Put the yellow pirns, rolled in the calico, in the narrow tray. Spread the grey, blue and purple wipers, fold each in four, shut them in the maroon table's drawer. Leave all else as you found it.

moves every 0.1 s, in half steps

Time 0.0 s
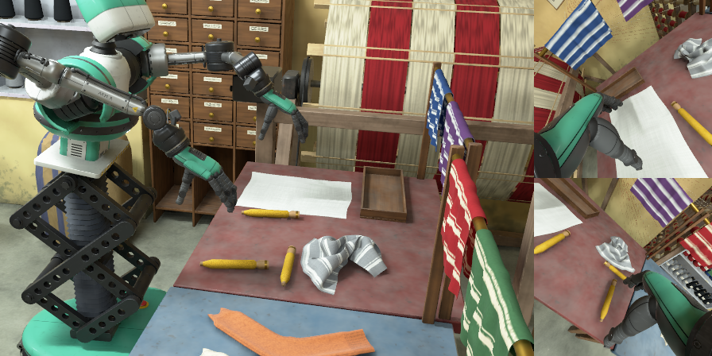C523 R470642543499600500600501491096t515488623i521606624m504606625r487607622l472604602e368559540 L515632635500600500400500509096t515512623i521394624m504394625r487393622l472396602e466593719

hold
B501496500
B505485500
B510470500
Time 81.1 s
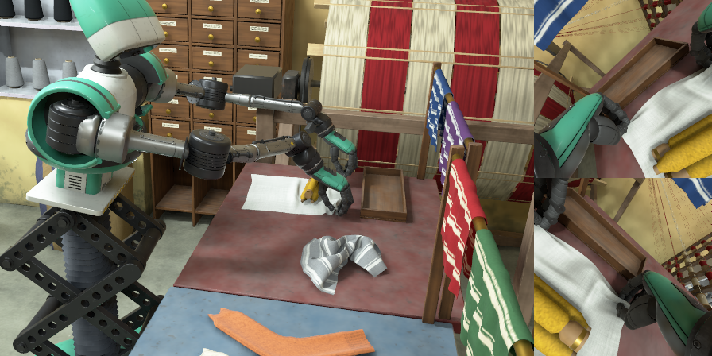C523 R553678615505600500600495492007t516540620i521561624m504564624r487564622l473566609e470616552 L566670664505600499404505529000t514450620i521444625m505446623r487448622l472446609e461621701

Rt500502500i500499500m499500500r500498500l500498500
Rt500492502i500502501m500501501r500502500l500501500
Rt499490503m500500501
Rt499489503
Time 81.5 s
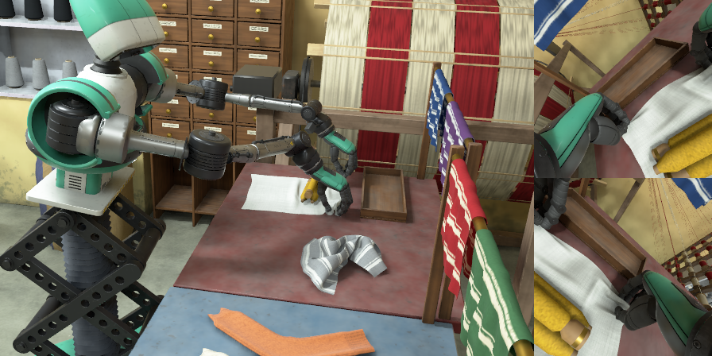C523 R552678615505600500600495492016t515534623i521564625m504566625r487565622l473567609e470616552 L565670664505600499404505529000t514450620i521444625m505446623r487448622l472446609e461621701

Rt499492502
Rt500493501
Rt500497501i500499500m500498500r500498500l500498500
Rt500502500m500499500r500494500l500495500
R500504500t501510498i500495499m500498499
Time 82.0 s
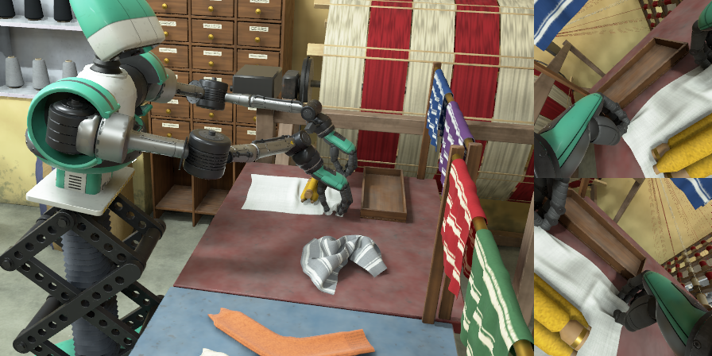C523 R552677615504600500600496492020t515530624i521565625m504564625r487564622l472566609e470616552 L565670664505600499404505529000t514450620i521444625m505446623r487448622l472446609e461621701

Rt502516496i500492498m500496499
R502502499r500498500l500498500
Rt500506498i500497499r500498500l500498500
Ri500499500r500498500l500497500
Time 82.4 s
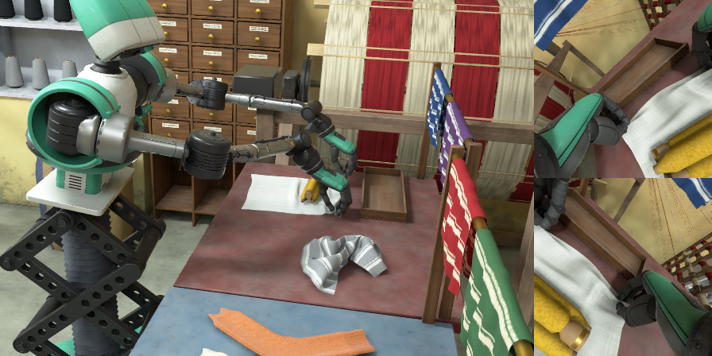C523 R552678615504600500600496492001t517544621i521558624m504561624r487560622l472562609e470616552 L566671664505600499404505529000t514450620i521444625m505446623r487448622l472446609e461621701

Rt499500500m500499500r500498500
Rt500501500i500498500
R500498500t501508498i500495499m500497499r500499500l500499500
R502498499t501510496i500494498m500496498r500499500
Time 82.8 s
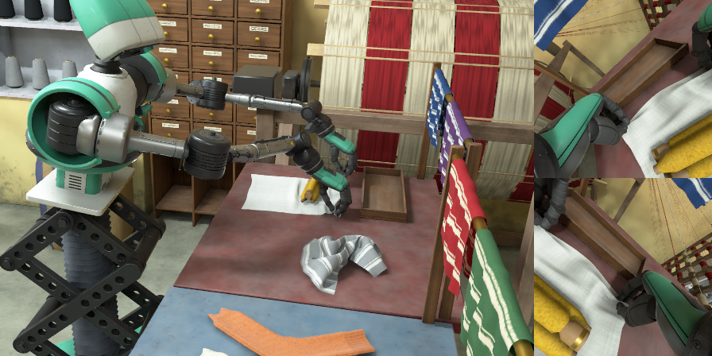C523 R552678615504600500600496492000t516544621i521558624m504560624r487558622l472559609e470616552 L566670664505600499404505529000t514450620i521444625m505446623r487448622l472446609e461621701

Rt501509497m500496499r500498500l500499500
R500498500t500507497i499494498l500498500
Rt500506498i499495498
Rt500504499i499495499m500497499r500499500
Rt500503499i500496499
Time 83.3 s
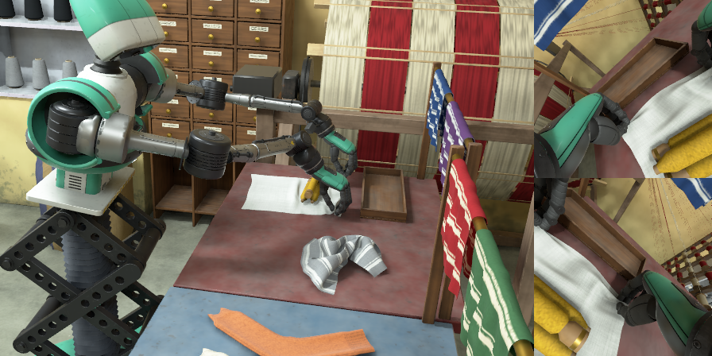C523 R553678615504600500600495492000t516544622i521558625m504559625r487555622l472557609e470616552 L566671664505600499404505529000t514450620i521444625m505446623r487448622l472446609e461621701

Rt500506498i500494499m500497499
Rt501512495i500491497m500495498r500499500l500499500
hold
Rt501513495
hold
Rm501494498r500499500
Ri499490496l500499500
hold
R498498501t501513494 L498498501
R498496501 L498496501
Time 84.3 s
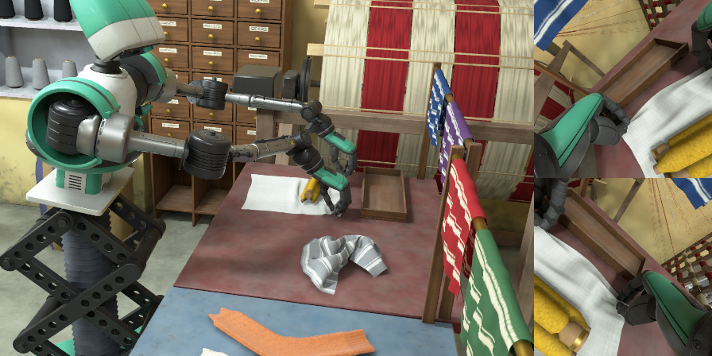C523 R552678615504600500600496492000t516544622i521558625m504559625r487554622l472555609e470616552 L565670664505600499404505529000t514450620i521444625m505446623r487448622l472446609e460621701

R497492499499500498500 L496492500499500498500
R496488500498500496500 L494488501498500496500
R493482499499500494500 L490484503499500494500
R492478502499500494500 L488480502498500492500
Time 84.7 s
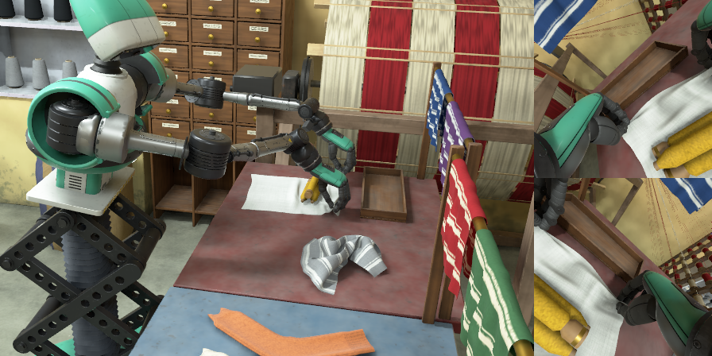C523 R552675615508600499599492492000t516544622i520558625m504559625r487554622l472555609e471615550 L564668664508600498405509529000t514450620i521444625m505446623r487448622l472446609e459621703

R489476501501498493500 L486480503497500490500
R488476502501498493500 L483480502497500490500
R487478500500498491500 L481482503496500488500
R484478504499500489500e504486482 L479482502495500487500
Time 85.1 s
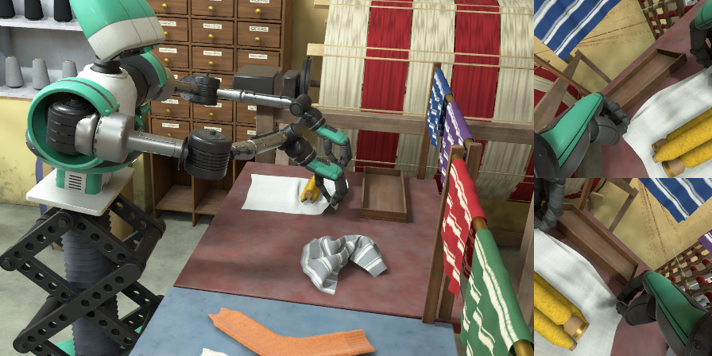C523 R550670615513599499599487494000t516544622i520558625m504559625r487554622l472555609e471614546 L561664665516599496406517528000t514450620i521444625m505446623r487448622l472446609e454620708

R481480503498500488500 L475484504495500487500
R478480505498498488500 L473484505494500485500
R475482504500498487500 L472486508495500482500
R473486505500498487500 L472490506495500482500
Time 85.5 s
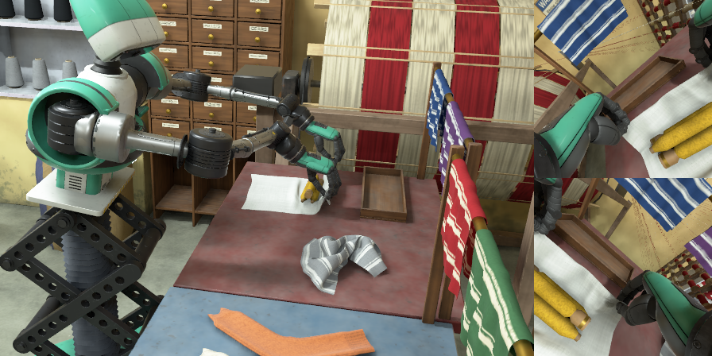C523 R545666616523597499597477495000t516544622i520558625m504559625r487554622l472555609e472612542 L556661666527596492408528527000t514450620i521444625m505446623r487448622l472446609e446618714

R472490503499498485500 L469494505495500482500
R471490504498498483500 L469498505493500483500
R469492505499500480500 L469502505494500480500
R467496506500500479500 L469506505494500480500
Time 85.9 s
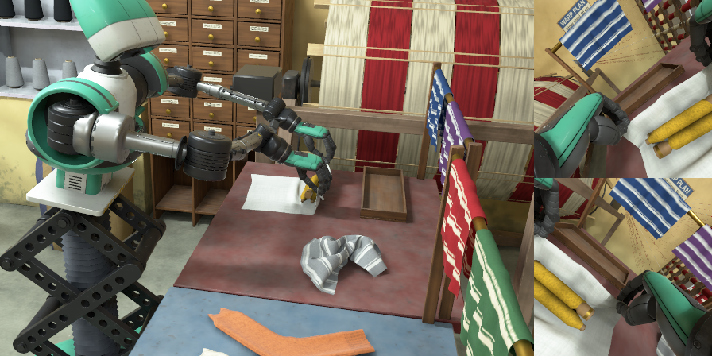C523 R540665617535594498594465495000t516544622i521558625m504559625r487554622l472555609e472612539 L550661667540591489413541526000t514450620i521444625m505446623r487448622l472446609e437615719

R467502506499500478500e498502496 L470510507494500480500
R469504505499500478500 L472510506494500480500
R469508505498500476500 L473512505495500482500
R469512505498500479500 L474514502493502483500
